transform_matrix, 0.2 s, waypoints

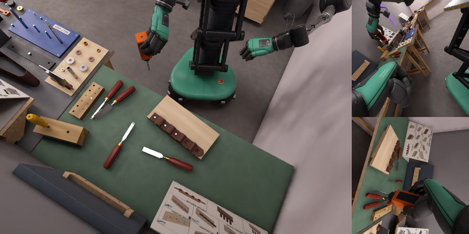R 435 -346 1102, 24 -69 -68, 92 38 -6, 37, tips 15 23 124, 21 75 125, 4 75 125, -13 74 122, -28 73 109. L 344 70 965, -7 -18 -98, 1 98 -18, 0, tips 21 -44 81, 18 -48 124, 6 -44 74, -10 -40 66, -22 -39 60. Base. Camera 922 -237 1732, -33 2 -94, -5 100 4
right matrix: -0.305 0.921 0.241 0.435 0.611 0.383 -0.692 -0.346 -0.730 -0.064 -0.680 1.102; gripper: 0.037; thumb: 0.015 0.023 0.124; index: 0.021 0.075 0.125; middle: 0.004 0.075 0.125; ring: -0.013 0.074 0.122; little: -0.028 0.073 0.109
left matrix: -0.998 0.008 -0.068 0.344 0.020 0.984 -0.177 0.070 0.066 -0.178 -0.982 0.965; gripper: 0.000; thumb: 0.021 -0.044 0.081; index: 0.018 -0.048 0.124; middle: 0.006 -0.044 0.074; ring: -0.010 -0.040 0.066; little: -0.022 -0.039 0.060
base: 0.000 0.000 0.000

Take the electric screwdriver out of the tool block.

right matrix: -0.306 0.921 0.239 0.437 0.613 0.383 -0.691 -0.349 -0.728 -0.065 -0.682 1.101; gripper: 0.022; thumb: 0.013 0.044 0.118; index: 0.021 0.065 0.123; middle: 0.004 0.068 0.124; ring: -0.013 0.072 0.122; little: -0.028 0.071 0.109
left matrix: -0.997 0.008 -0.071 0.346 0.021 0.984 -0.174 0.068 0.069 -0.175 -0.982 0.965; index: 0.017 -0.048 0.124; ring: -0.009 -0.040 0.066
base: 0.022 -0.015 -0.002
